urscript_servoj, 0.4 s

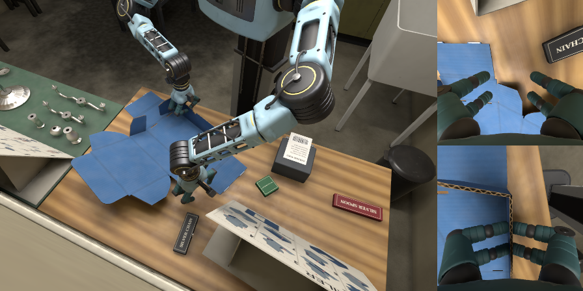R joints 38 32 -87 114 39 -85 -96, 284 -59 35, 1 0 -100, -100 1 -1, 0, tips 19 -7 105, 19 6 103, -19 7 104, -19 -7 103. L joints 81 35 -118 76 95 -60 -140, 484 219 53, -11 0 -99, 99 -1 -11, 58, tips 19 37 119, 19 -37 119, -19 -37 119, -19 36 119. Torso joints 788. Base. Camera 662 478 776, -40 -37 -84, -69 73 0
servoj([0.6706, 0.5541, -1.5218, 1.9856, 0.6894, -1.4864, -1.6777]) # right
rq_move(255) # right
set_thumb([0.019, -0.007, 0.105]) # right
set_index([0.019, 0.006, 0.103]) # right
set_middle([-0.019, 0.007, 0.104]) # right
set_ring([-0.019, -0.007, 0.103]) # right
servoj([1.4058, 0.6062, -2.0588, 1.3287, 1.6603, -1.0534, -2.4434]) # left
rq_move(124) # left
set_thumb([0.019, 0.037, 0.119]) # left
set_index([0.019, -0.037, 0.119]) # left
set_middle([-0.019, -0.037, 0.119]) # left
set_ring([-0.019, 0.036, 0.119]) # left
set_torso([0.788])
set_base([0.000, 0.000, 0.0000])

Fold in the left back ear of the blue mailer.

servoj([0.6695, 0.5487, -1.5244, 1.9744, 0.6904, -1.4834, -1.6831]) # right
set_thumb([0.019, -0.004, 0.103]) # right
set_index([0.019, -0.003, 0.097]) # right
set_middle([-0.019, -0.002, 0.097]) # right
set_ring([-0.019, 0.002, 0.097]) # right
servoj([1.3813, 0.5797, -2.0519, 1.2759, 1.6604, -1.0436, -2.4641]) # left
set_index([0.019, -0.038, 0.119]) # left
set_base([0.000, 0.000, -0.0004])
